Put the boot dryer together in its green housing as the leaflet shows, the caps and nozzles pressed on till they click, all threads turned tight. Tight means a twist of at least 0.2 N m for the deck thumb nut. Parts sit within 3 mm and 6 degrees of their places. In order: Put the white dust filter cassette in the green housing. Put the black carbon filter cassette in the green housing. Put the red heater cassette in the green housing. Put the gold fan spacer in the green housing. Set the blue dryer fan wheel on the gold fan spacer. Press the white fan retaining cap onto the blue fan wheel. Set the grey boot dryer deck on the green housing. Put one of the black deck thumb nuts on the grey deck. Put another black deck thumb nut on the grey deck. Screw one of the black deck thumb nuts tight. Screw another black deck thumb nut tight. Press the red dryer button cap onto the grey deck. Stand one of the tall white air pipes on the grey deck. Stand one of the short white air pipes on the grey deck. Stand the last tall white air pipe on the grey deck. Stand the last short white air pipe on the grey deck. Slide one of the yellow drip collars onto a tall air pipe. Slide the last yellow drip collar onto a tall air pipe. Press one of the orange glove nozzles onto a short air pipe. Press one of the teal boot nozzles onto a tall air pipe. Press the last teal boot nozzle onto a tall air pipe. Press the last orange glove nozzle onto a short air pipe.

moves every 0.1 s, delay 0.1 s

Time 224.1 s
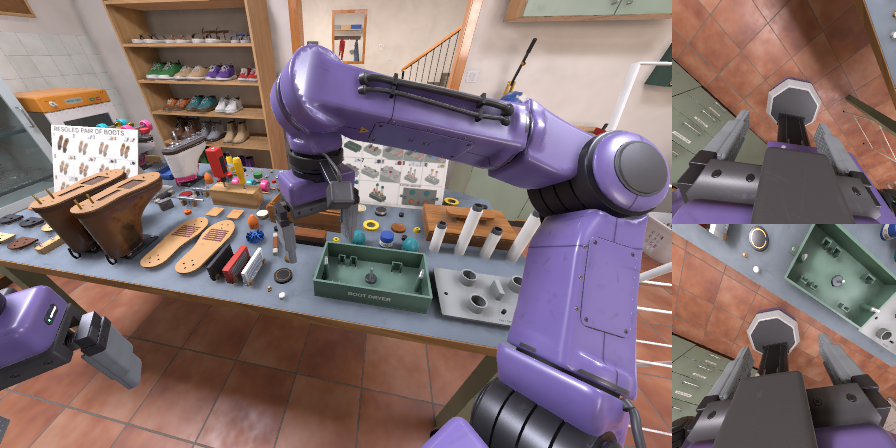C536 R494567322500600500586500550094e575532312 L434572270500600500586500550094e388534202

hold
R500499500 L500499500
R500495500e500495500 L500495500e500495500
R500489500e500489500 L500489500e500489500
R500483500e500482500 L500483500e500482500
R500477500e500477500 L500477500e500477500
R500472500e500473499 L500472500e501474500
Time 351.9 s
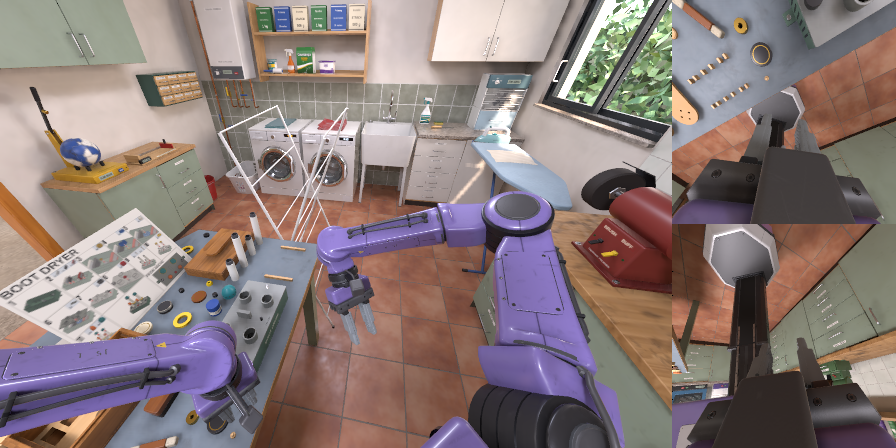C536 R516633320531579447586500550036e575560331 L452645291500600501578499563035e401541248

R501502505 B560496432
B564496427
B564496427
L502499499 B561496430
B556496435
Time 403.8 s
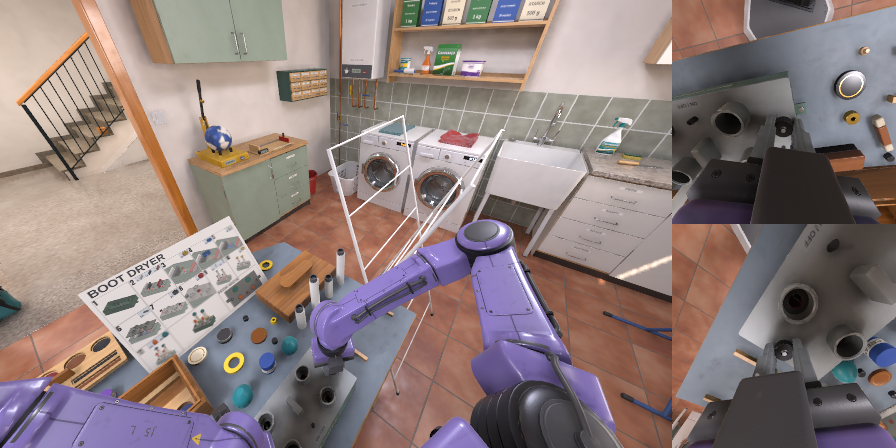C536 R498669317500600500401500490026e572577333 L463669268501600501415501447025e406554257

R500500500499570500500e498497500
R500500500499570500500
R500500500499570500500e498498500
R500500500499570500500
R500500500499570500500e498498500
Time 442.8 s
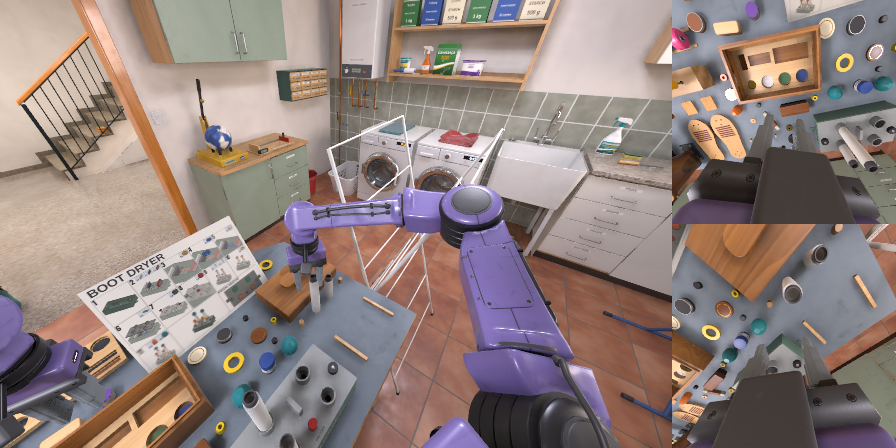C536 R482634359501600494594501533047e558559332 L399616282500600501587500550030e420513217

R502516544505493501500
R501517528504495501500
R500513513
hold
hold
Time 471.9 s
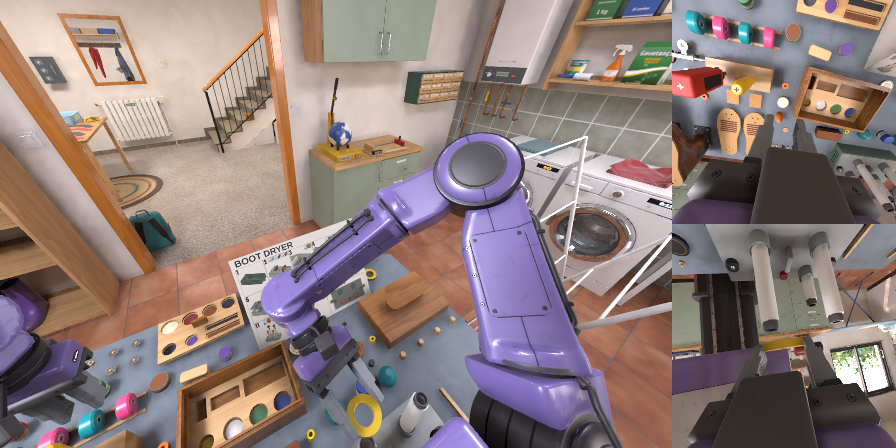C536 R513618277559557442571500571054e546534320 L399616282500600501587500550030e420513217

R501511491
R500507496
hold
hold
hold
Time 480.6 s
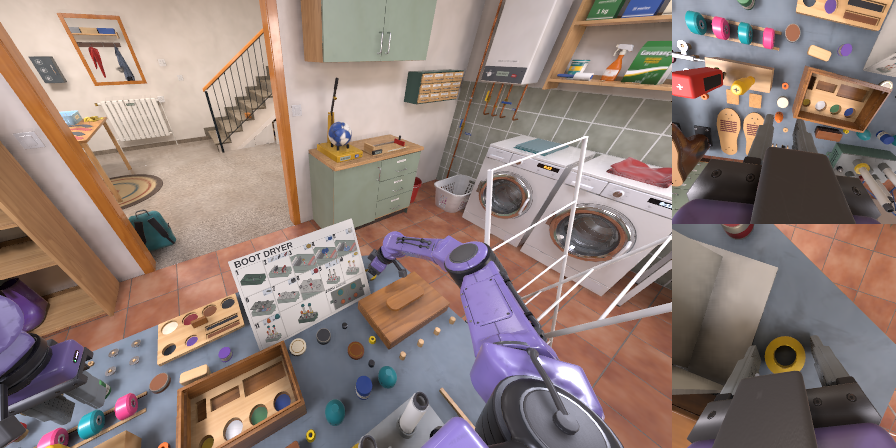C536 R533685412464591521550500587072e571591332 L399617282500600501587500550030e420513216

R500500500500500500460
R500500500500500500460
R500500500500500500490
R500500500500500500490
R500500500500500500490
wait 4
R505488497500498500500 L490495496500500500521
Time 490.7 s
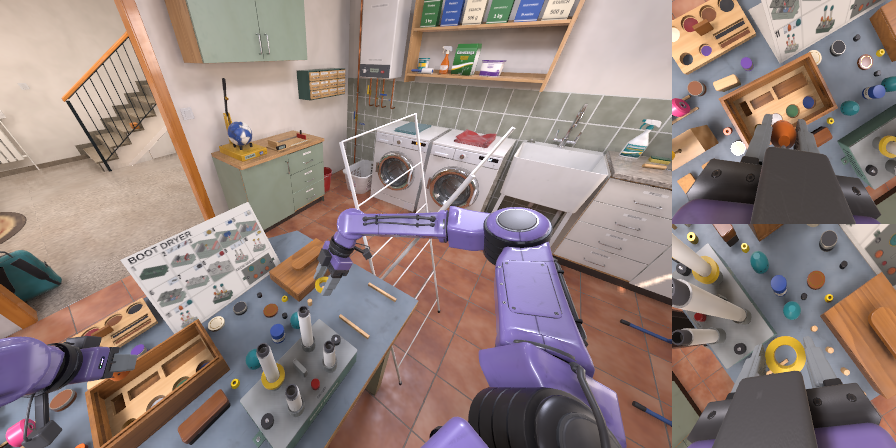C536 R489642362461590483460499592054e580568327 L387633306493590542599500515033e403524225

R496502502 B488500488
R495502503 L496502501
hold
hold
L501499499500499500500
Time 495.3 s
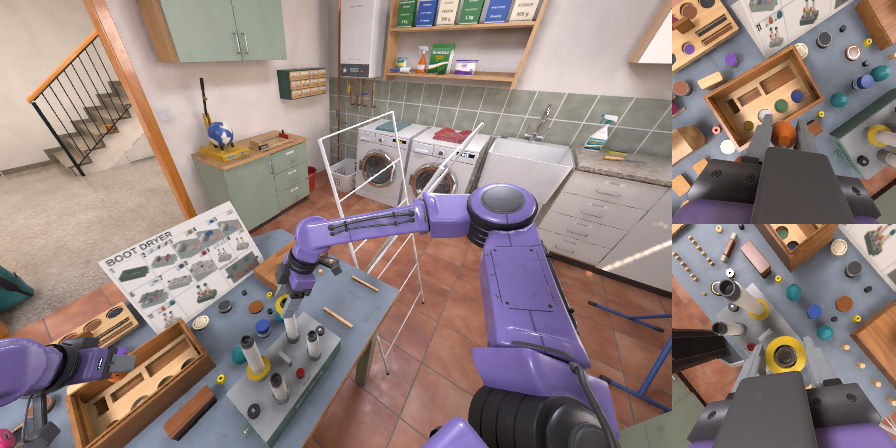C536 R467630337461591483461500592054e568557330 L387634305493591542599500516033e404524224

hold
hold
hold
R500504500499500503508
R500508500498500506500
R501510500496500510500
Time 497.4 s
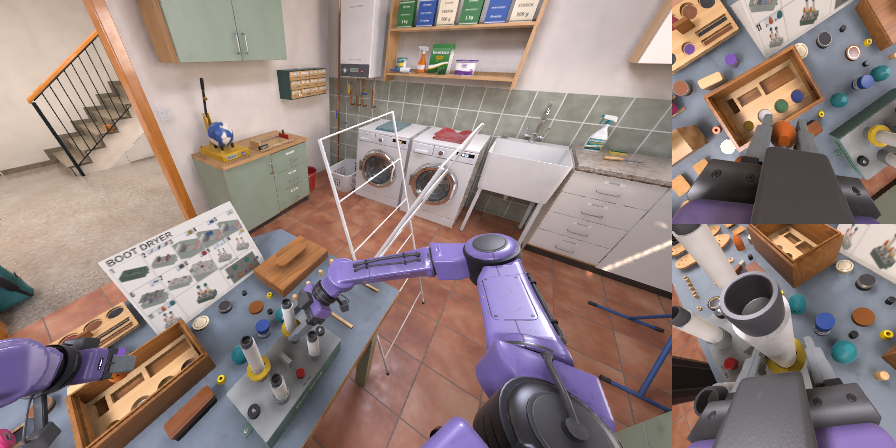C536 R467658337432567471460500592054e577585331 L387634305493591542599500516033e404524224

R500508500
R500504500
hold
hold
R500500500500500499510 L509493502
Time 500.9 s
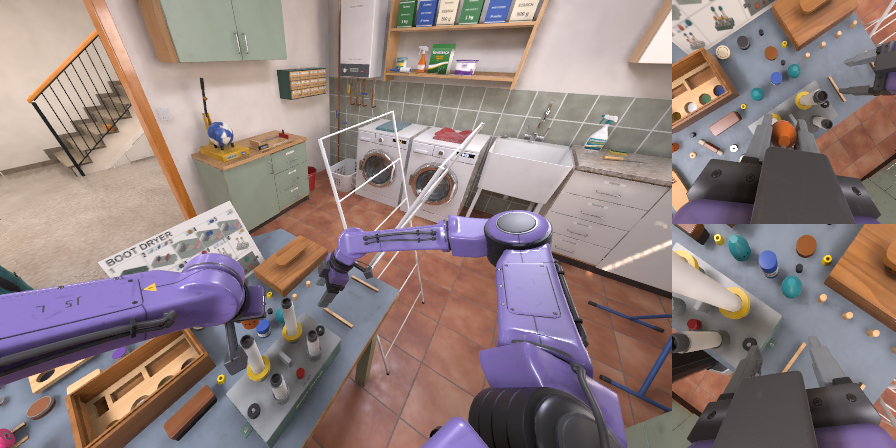C536 R489651361458591494485500599067e581569328 L458613322493591541599501515033e406535243

L558526514e547509535
L551537512e543516534
L539547509e536521530
L526551506e528523525
L514547504e519521519
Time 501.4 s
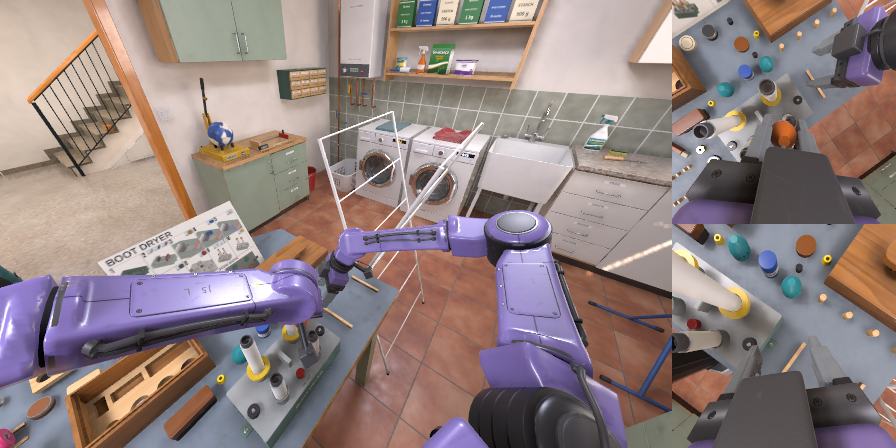C536 R489651361458591494485500599067e580569328 L481624327493591541599500515033e425539258

L506537502
L502524501
L500512500
hold
hold
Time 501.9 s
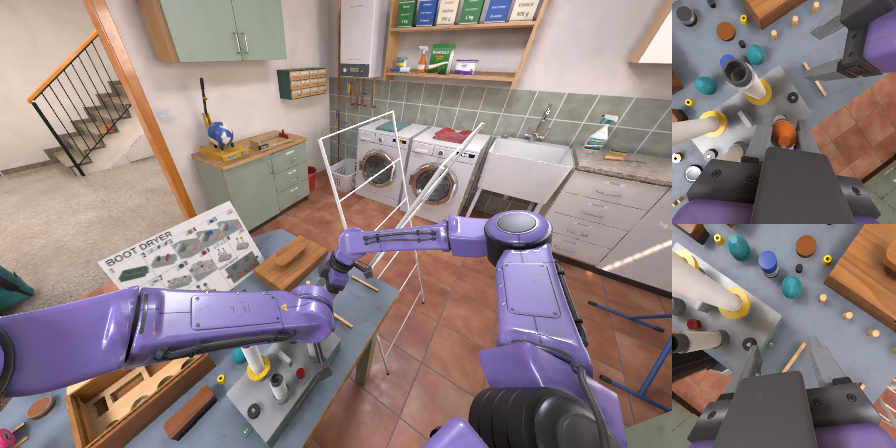C536 R489651361458591494485500599067e581569328 L486639328494591542599500515033e431545264

hold
L499501500
L499502501
L499504502
L499505502
L499506502
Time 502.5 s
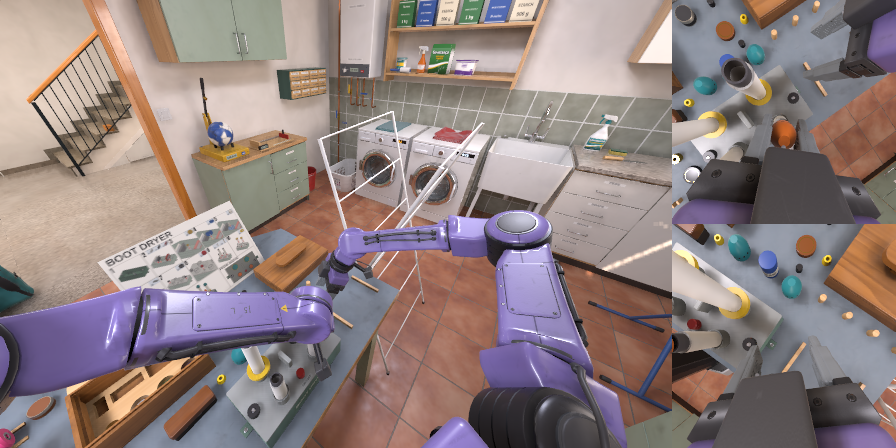C536 R489651361458591494485500599067e581569328 L485640329494591542599500515033e431546264

L499506501
L500506500
L500506500
L500506500
L500507500
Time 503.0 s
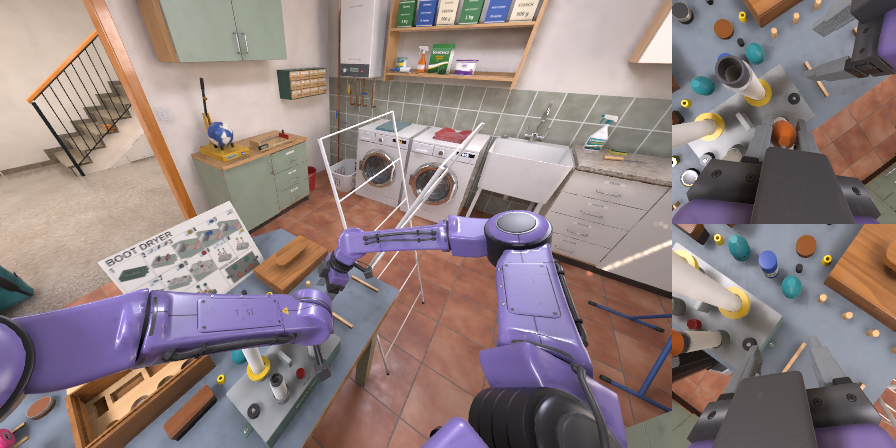C536 R489651361458591494485500599067e581569328 L485642329494591542599500515033e432547265

L499508500
L499509500
L500510500
L500511500e500507503
L500512500
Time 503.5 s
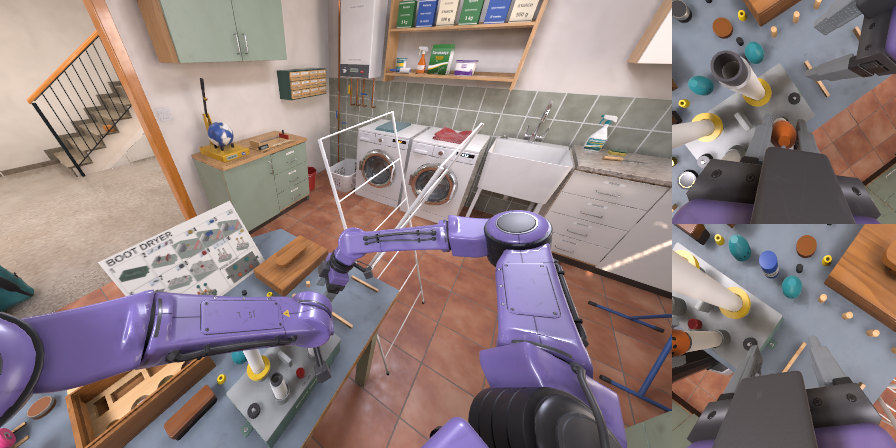C536 R489651361458591494485500599067e580569329 L485644330494590542599500515033e432547266

L499514500
L499515500
hold
hold
hold
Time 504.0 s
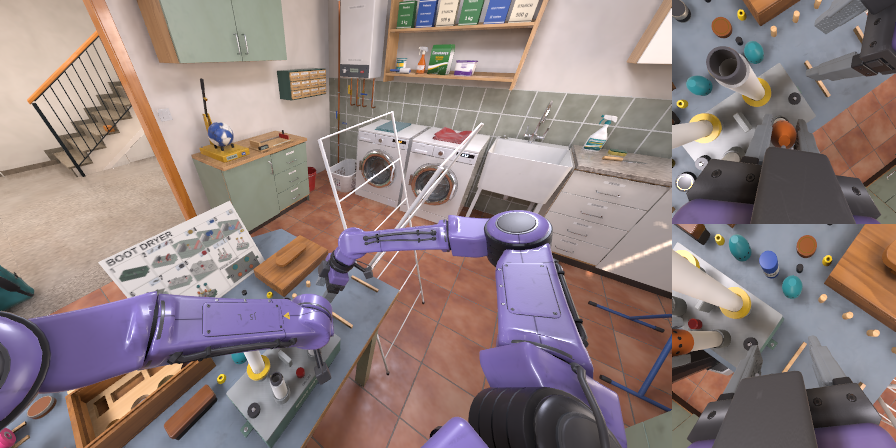C536 R489651362458591494485499599067e580569329 L485645330494590543599500515033e432548267

hold
L500505500499500500511
L500498500
L500485501
L500470500e492487492
L499459498499500500500e489484490
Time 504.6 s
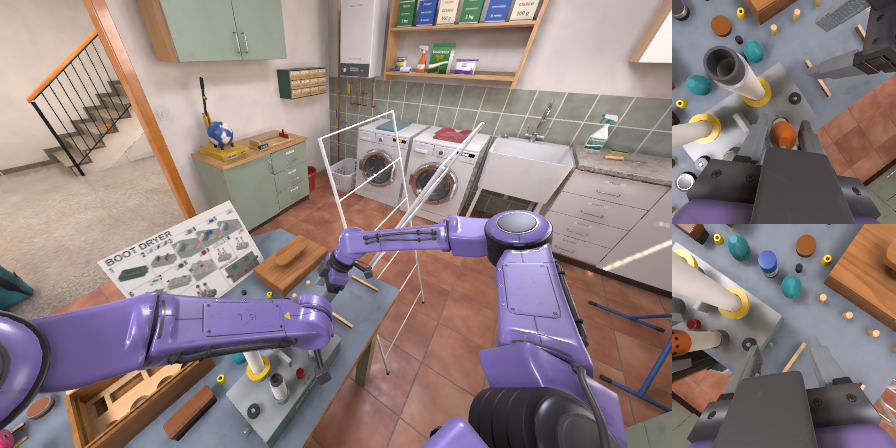C536 R489651361458591494485500599067e581569328 L485644329494591542599500515044e432547265

L495453499498500500500e486483488
L482453501496500500500e477485485
L465457503494500499500
L449467504492500499500
L438478505491500498500
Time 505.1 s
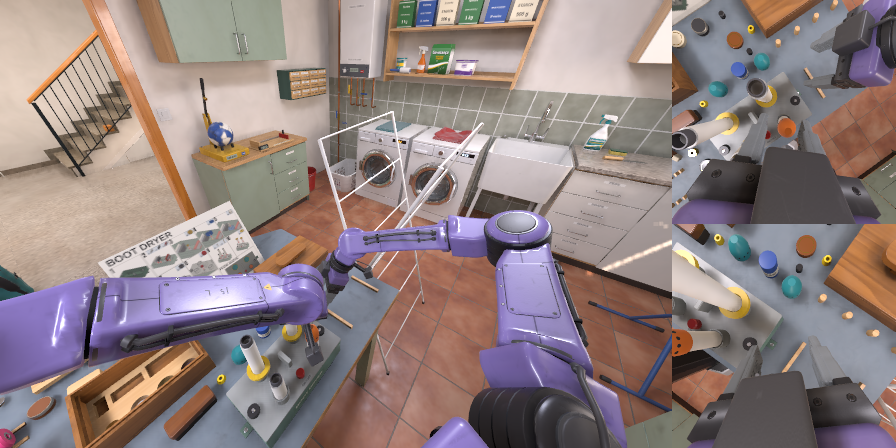C536 R489651361458591494485500599067e580569328 L478625330494592538599500515044e420541258

L432490505491500499500e456511484
L431499505490500499522e459517486
L432510505490500499500e463522490
L435521505491500499500
L442535504491500499500
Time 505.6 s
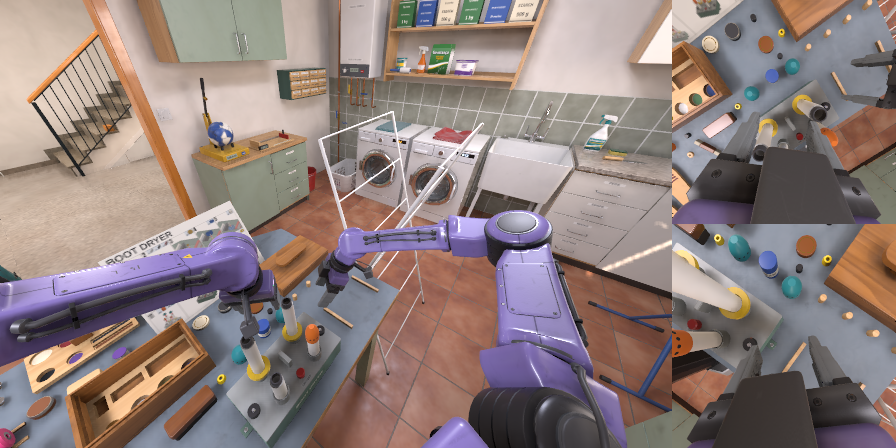C536 R489651361458591494485500599067e581569329 L454622332496596526599500515066e407545253

L451547503491500499500
L461556502491500499500e489536508
L470562502491500499500e494541512
L479567500492500499500e499543515
L485568499492500499500e504543516
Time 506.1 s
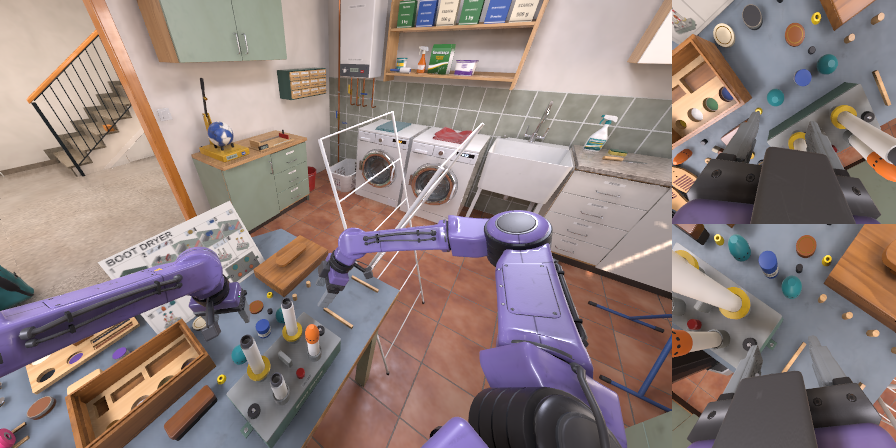C536 R489651361458591494485500599067e581569328 L432644333498599512599500515066e399562256

L491566498492500499500e509541516
L494560499493500499500e512538515
L498547499495500499500e511532512
L499534499496500500500e509524508
L500519499498500500500
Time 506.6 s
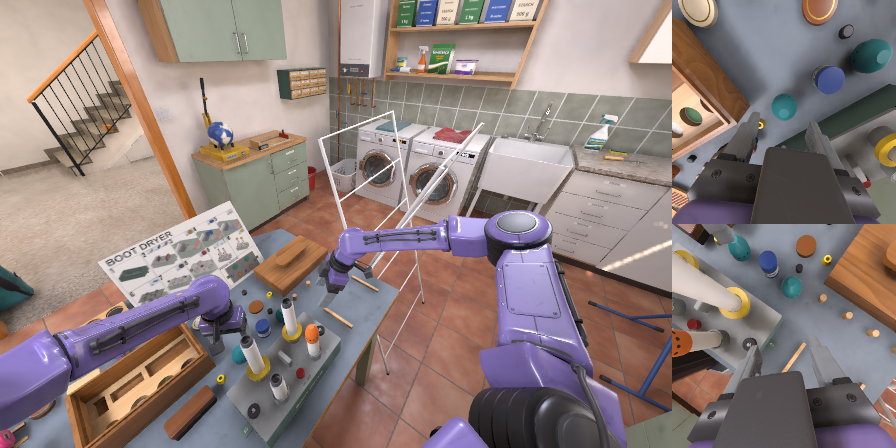C536 R489651361458591494485500599067e581569328 L429668333500600501599500514066e403577261

hold
hold
hold
hold
L500509500
L500519500
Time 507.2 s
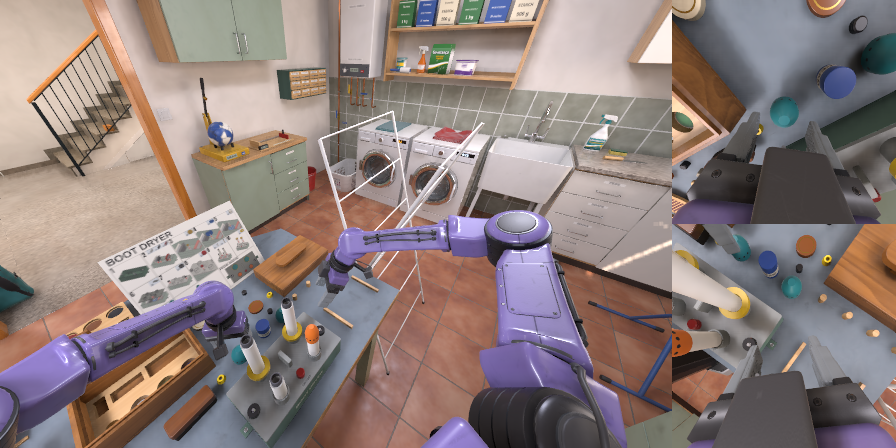C536 R489651361458591494485500599067e581569328 L429672333500600500599500514066e404579262

L500529499
L500532500
L501530499
L500525500
L500515500
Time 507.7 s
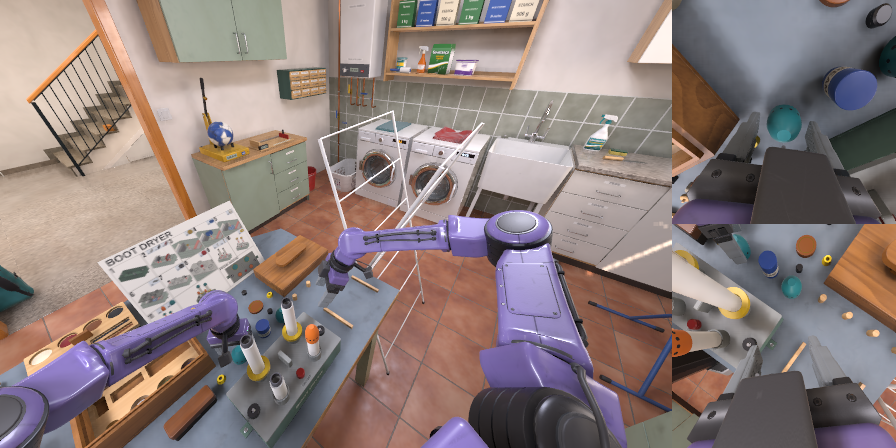C536 R489651361458591494485500599067e581569328 L429682333500600500599500514066e407585263

hold
hold
L500500499500500500460
L500500499500500500460
L500500500500500500460
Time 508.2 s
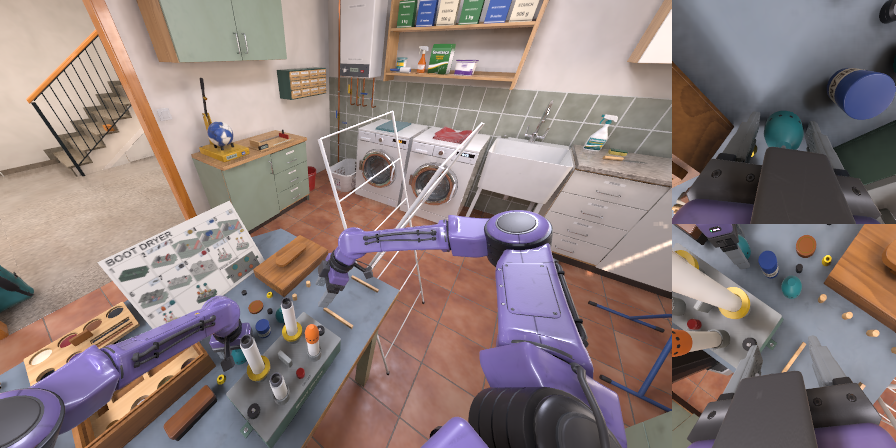C536 R489651361458591494485500599067e581569328 L429686333500600500599500514058e408588264

L500500500500500500490
L500500500500500500490
L500500500500500500490
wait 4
L500487500500499500500e494493496
L500473499500498500500e490484495
L500453500500497500500e487470494
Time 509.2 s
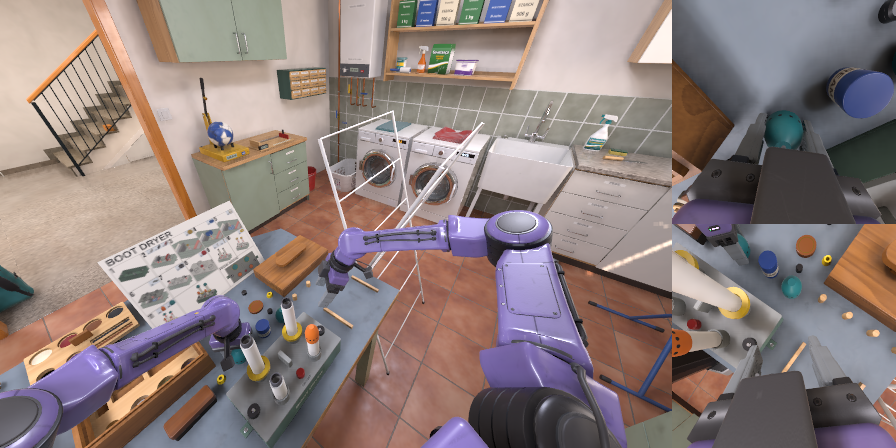C536 R489651361458591494485500599067e581569328 L429684332500600500599500515048e408587264

L501441499500495500500e488462493
L502433498500494500500e489456491
L503430497499494500500e491458490
L504429497499494500500
L504429496499494500500
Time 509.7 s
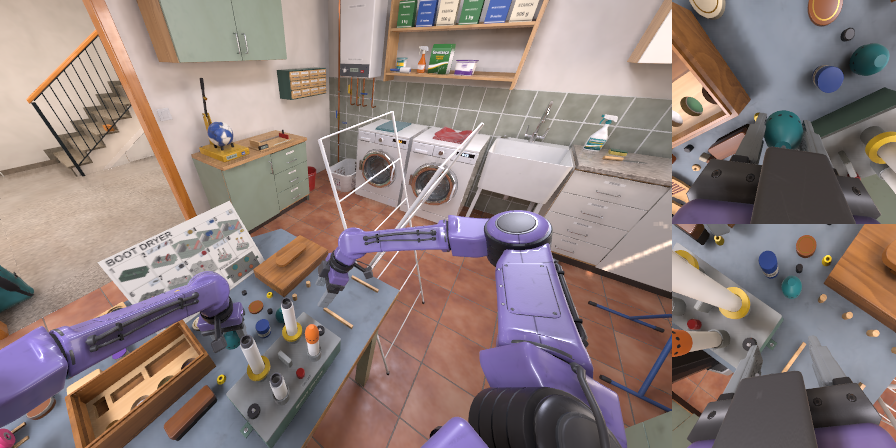C536 R489651361458591494485500599067e581569328 L430660332500600501598500522048e402573260

L506430495500494500500e498460487
L509430493500494500500e500461486
L512431490499494500500e501463485
L517434486499494500500
L527446478499494500500
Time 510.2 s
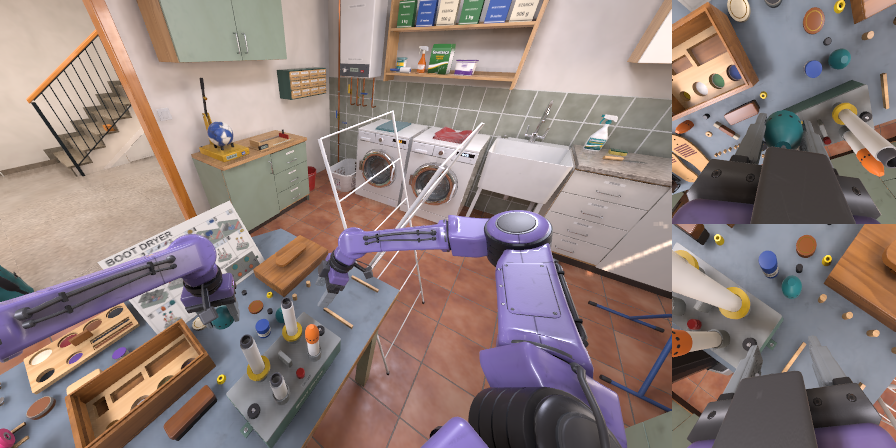C536 R489651361458591494485500599067e581569328 L433631329500600501595500530048e401556255

L537462470499494500500
L543482465499494499500e506475488
L542499465500495499500e505484492
L532511473500496499500e503493497
L521516483500497500500e503499501
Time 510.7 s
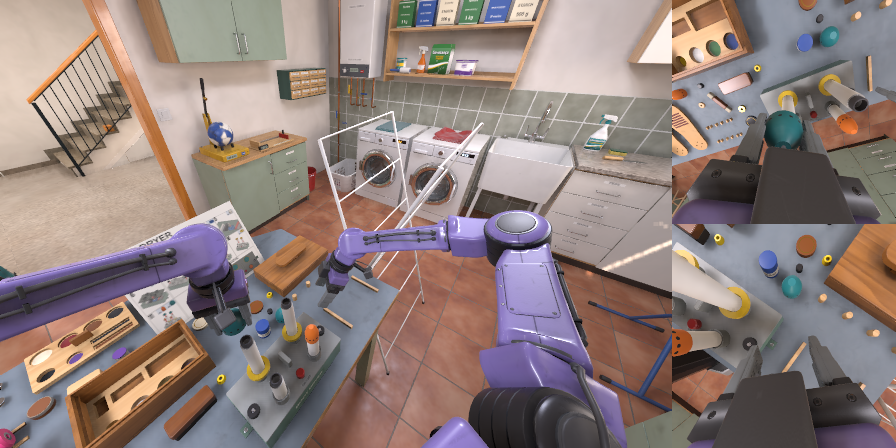C536 R489651361458591494485500599067e580569329 L448619317500600501593500538048e404543249

L510512492e502501503
L504507497
hold
hold
hold
L500500500
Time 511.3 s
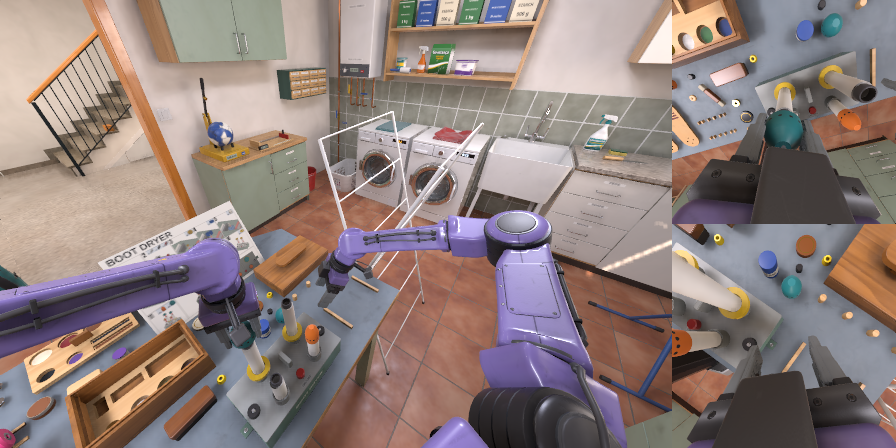C536 R489651361458591494485500599067e581569329 L452623314500600500592500540048e405543250

L500502500
L500504501
L500506500
L500506500
L500506500
L500506500
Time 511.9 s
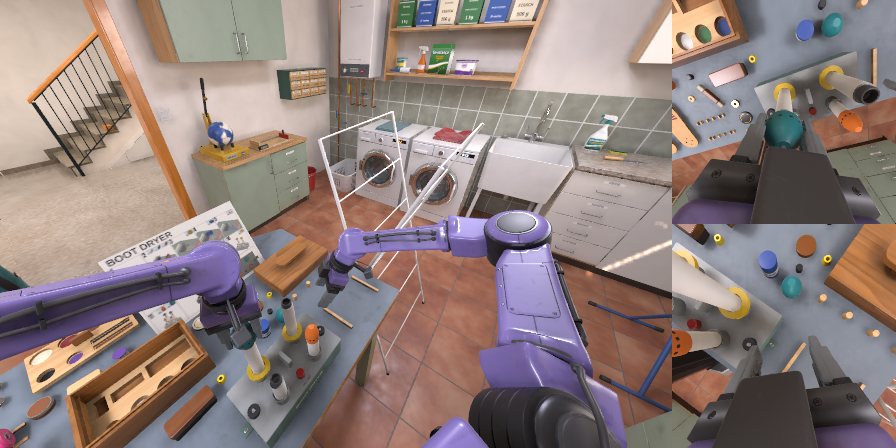C536 R489651361458591494485500599067e581569328 L452625314500600500592500540048e405543250

L500507500
L500507500
L500507500
L500508500
L499509500
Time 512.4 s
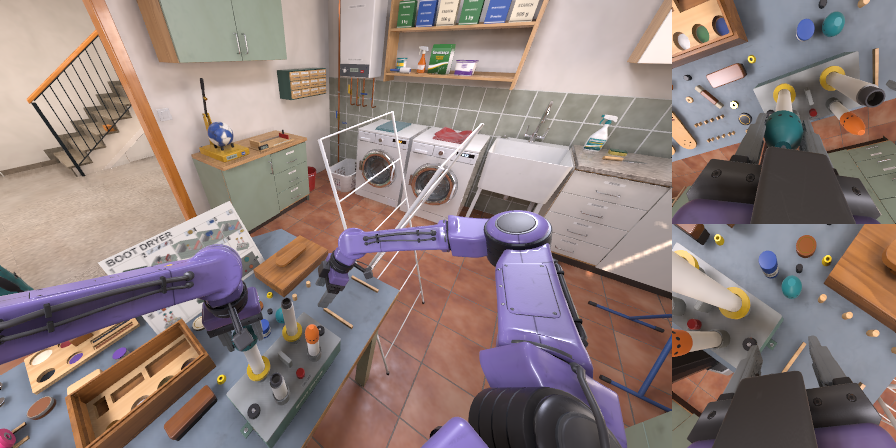C536 R489651361458591494485500599067e581569329 L452627315500600501592500540048e405544251

L499510500
L499511500
L500512500
L500514500
L499515500
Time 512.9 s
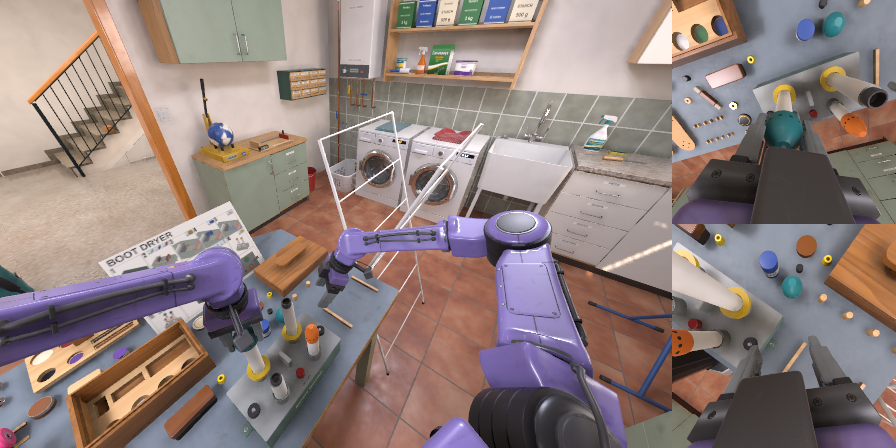C536 R489651361458591494485499599067e580570329 L451628315499600501592500540048e405545252

L499515500
hold
hold
R488505502 L499505500499500500512
R475510504 L499498500e498501499
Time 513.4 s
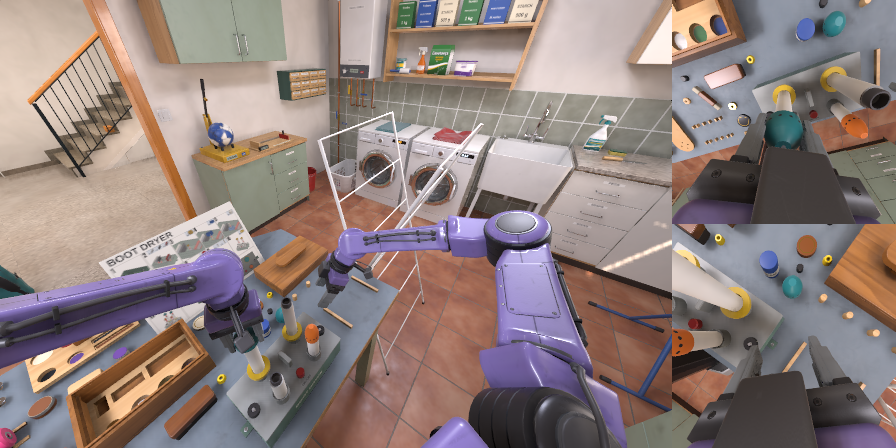C536 R488651362458591494485499599067e580570330 L451630315499600501592500540054e405545252

R459518505 L499487500e498497496
R448522506 L499471500
R441525504 L499460498
R439527504 L496455496500501500500
R443529504 L482460488500503500500e487486476
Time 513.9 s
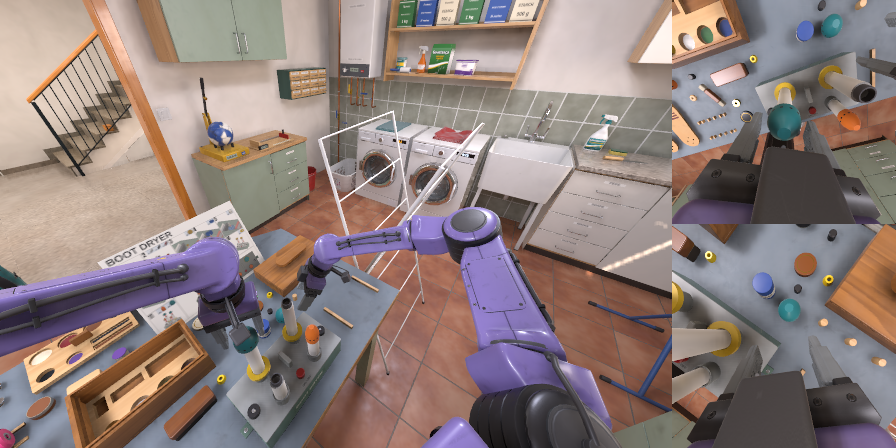C536 R468660363459591494485500599067e559573335 L451619314500600500592500540060e405541248

R450529504 L465472478500505500500e473493466
R462526503 L451490469499506500500e463502459
R475520502 L445504465499506500491e460508456
R487513501 L444515463499506500500e461515456
L445521464500506500500e463519456
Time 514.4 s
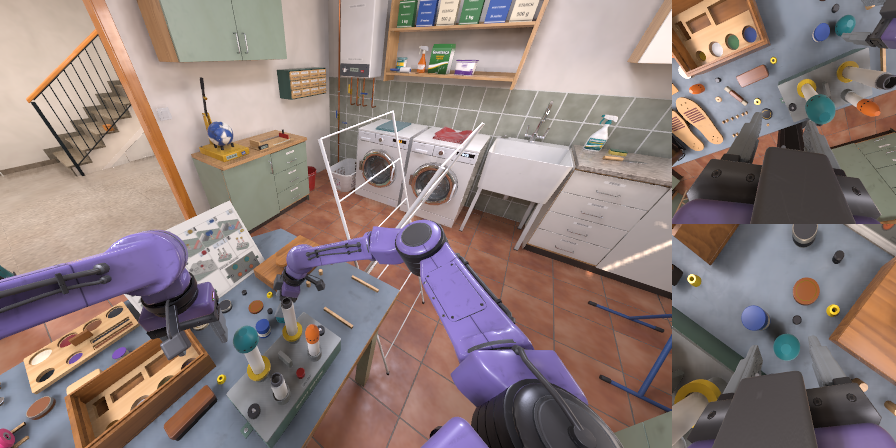C536 R454669364459591494485500599067e544580336 L436613305500600500594500533060e395539236

L447526465499506500500e465523456
L448530466499506500500e469526457
L449535467499506500500e473529459
L452539469500506500500e477531461
L457545472500506501500e481533467
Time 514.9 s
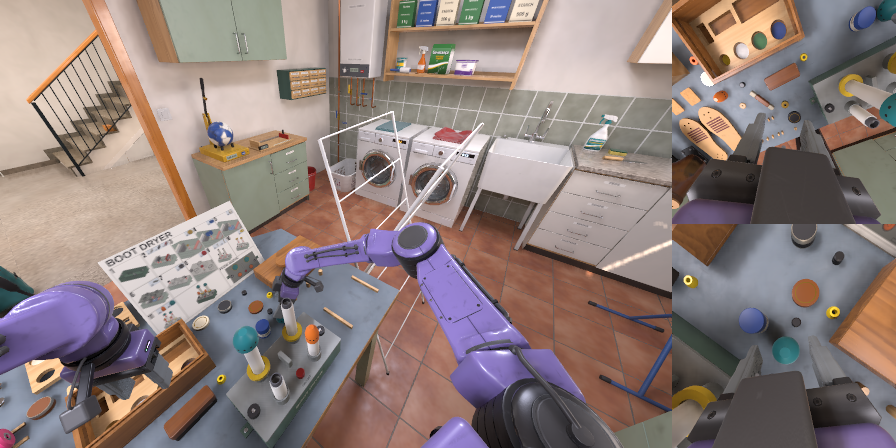C536 R453671365458591494485500599067e542581335 L413625291501600500597499525051e380549218

L463550476500506501500
L473554481499506501500
L481552487499505500500
L489543492500504500500
L494531496500503500500
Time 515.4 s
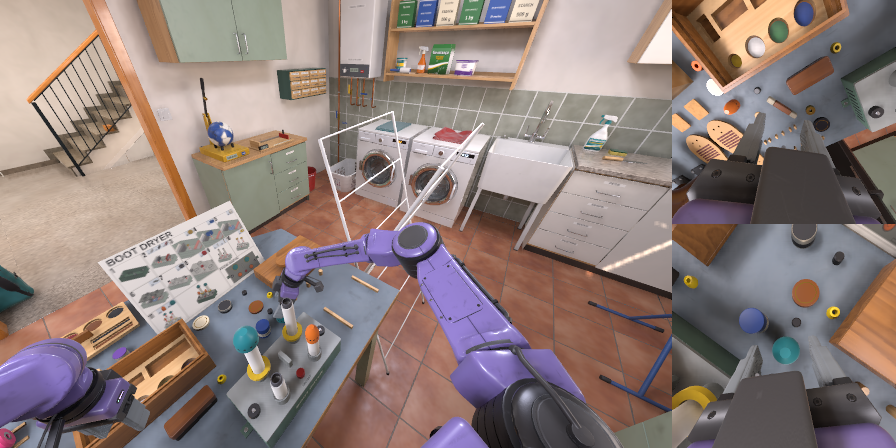C536 R453670365458591494485500599067e542581335 L400646282500600500599500517051e374562208

L498518499
hold
hold
hold
hold
R500509499
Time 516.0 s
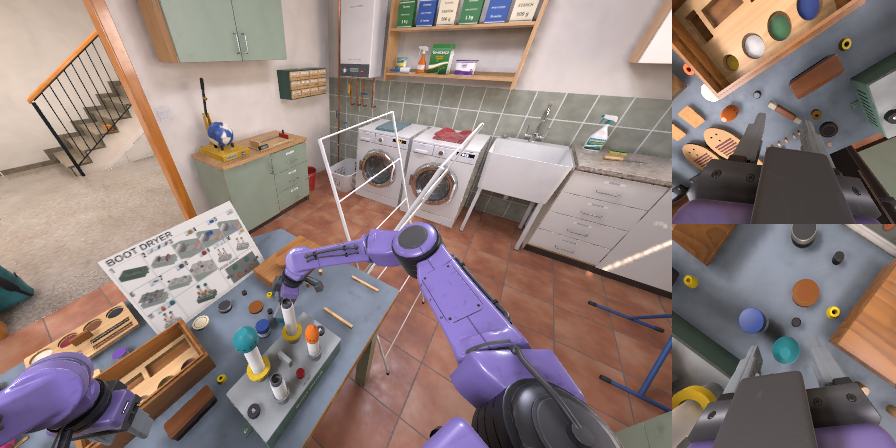C536 R453670365458591494485500599067e542581335 L399652282500600500599500515051e374564209

R501519499
R501529499
R501533500
R501530500
R501524500e495520498
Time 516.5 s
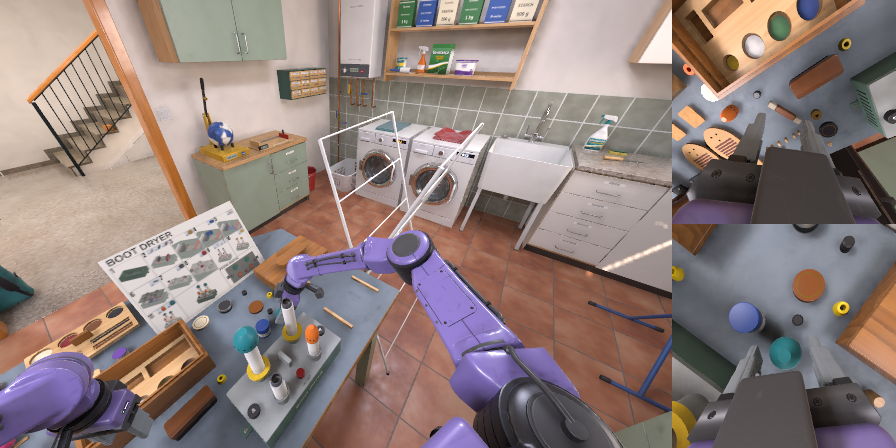C536 R453681364458591494485500599067e540587335 L399652282500600500599500515051e374564209

R501515500500500500500
hold
hold
R500500500500500500460
R500500500500500500460
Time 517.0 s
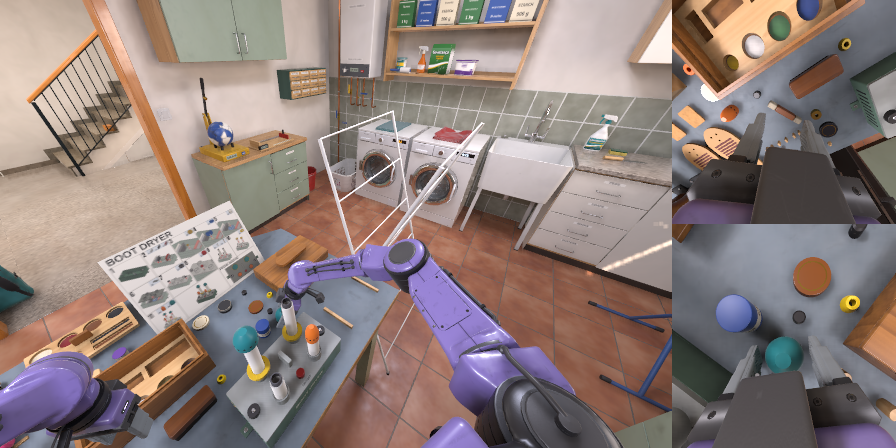C536 R453685364458591494485500599067e539591334 L399652282500600500599500515051e374564209

R500500500500500500460
R500500500500500500490
R500500500500500500490
R500500500500500500490
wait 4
R500487500500503500500
R500472501500507500500
R500452501500513500500
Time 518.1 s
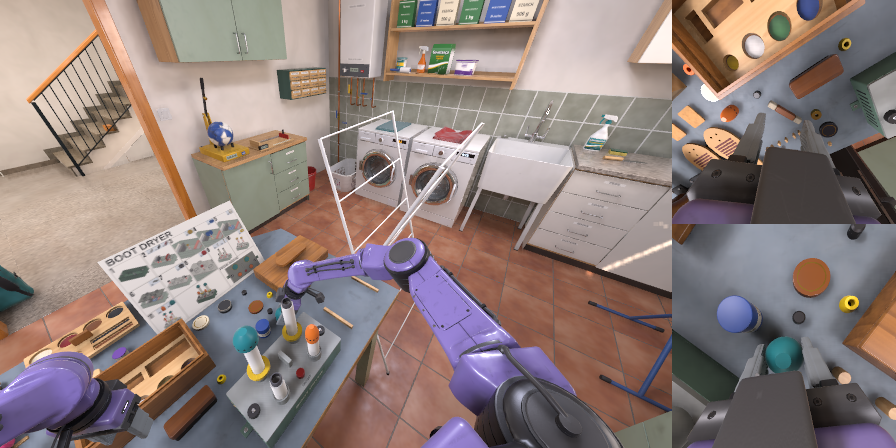C536 R453683364458591494487500599048e539590334 L399652282500600500599500515051e374564208

R501440501500518500500
R501432500500522500500e513439498
R502430499500524500500e511439494
R503429498499524500500e509439489
R504429496499524500500e507439484
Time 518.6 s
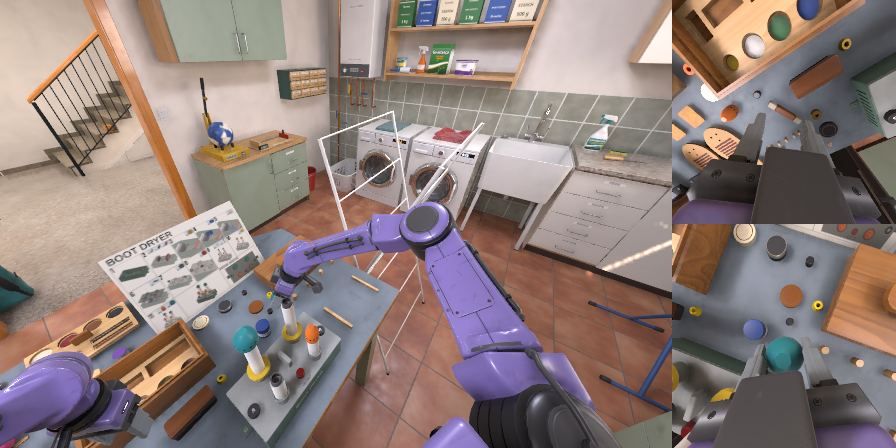C536 R453658365458590507514499599048e544569335 L399652282500600500599500515051e374564209

R505429495499524499500e506440479
R506429492500524499500e505442475
R509430487500524499500
R512434481500524499500
R518447468500524500500
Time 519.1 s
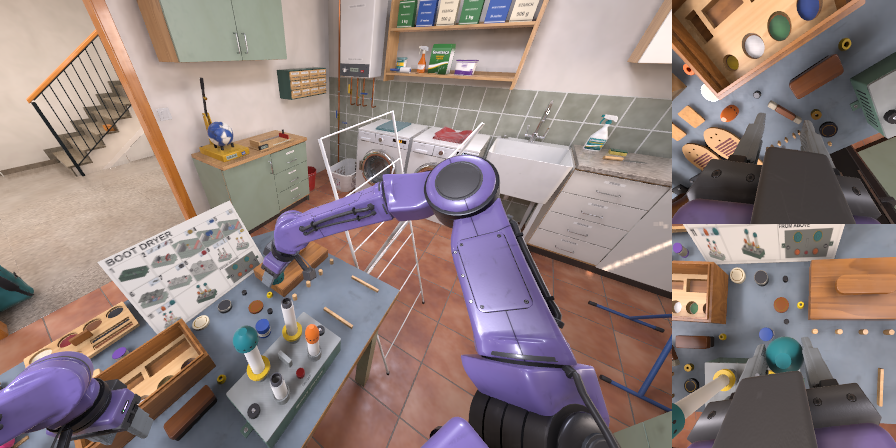C536 R457626361463590521550500587048e548539323 L399652282500600500599500515051e374564209

R524464457500524500500e507448456
R528485450500523500500 Le499503498
R528501452499521499500
R522512463499517499500
R514516477499512499500
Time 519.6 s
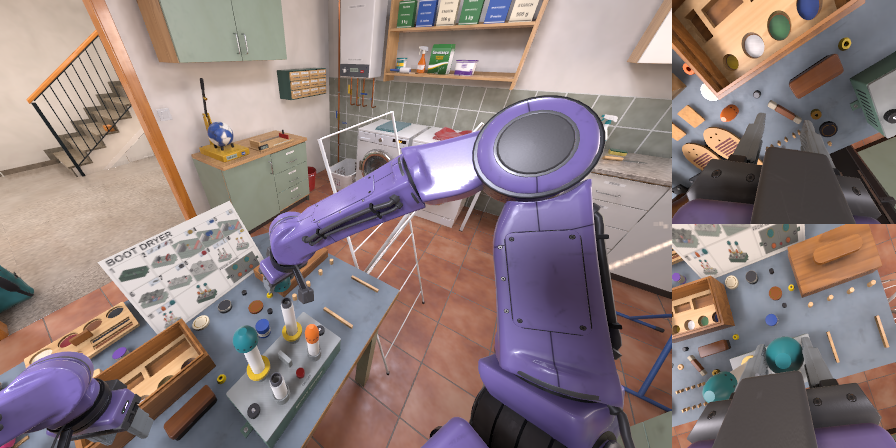C536 R466618343471590532574500567048e548521305 L399652282500600500599500515051e373565209

R507513489
hold
R502503499500501500500
hold
hold
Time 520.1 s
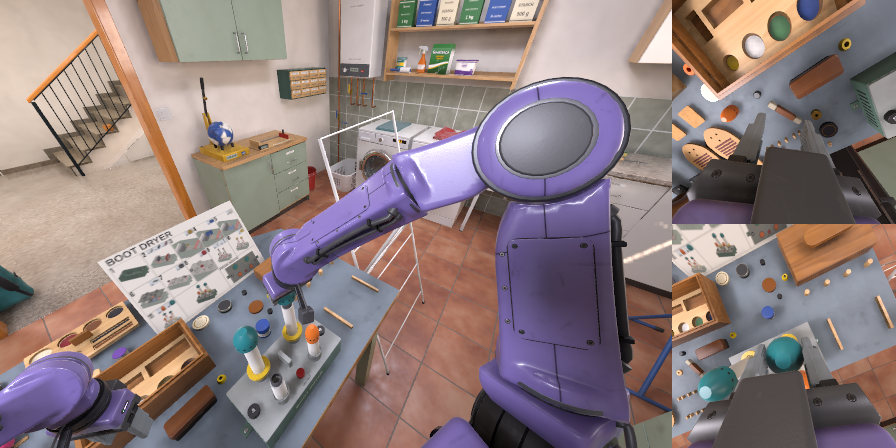C536 R468622340474591533578500562048e545519302 L399652282500600500599500515051e373565208

hold
hold
R500503499
R501505498
R502506498
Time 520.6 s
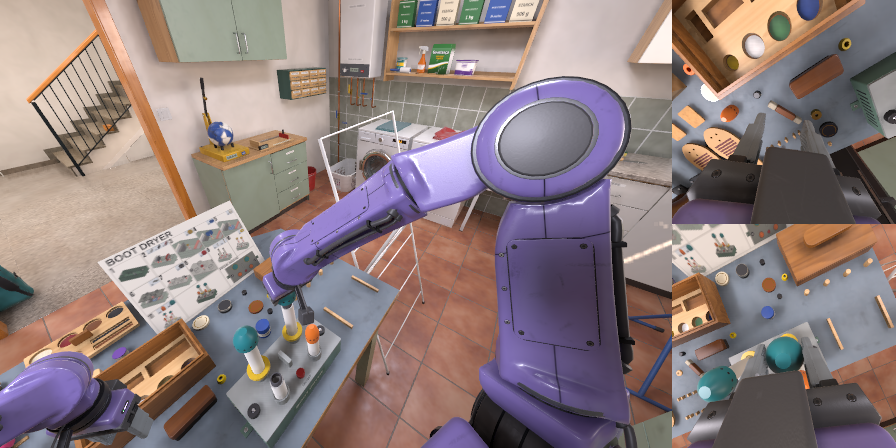C536 R468622340474591533578500562048e544518301 L399652282500600500599500515051e373565208

R501506498
R500506499
R500507500
R500507500
R501506500
